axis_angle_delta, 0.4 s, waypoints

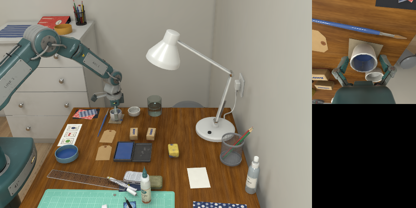R 397 440 22, 0 0 -100, -20 98 0, 70. Base. Camera 677 -728 790, -7 85 -52, 100 6 -3

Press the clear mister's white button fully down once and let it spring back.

position: 1.3 -2.3 7.1; rotation: 0.02 -0.97 -0.23 2.1; gripper: 5.9
base: 0.0 0.0 0.0
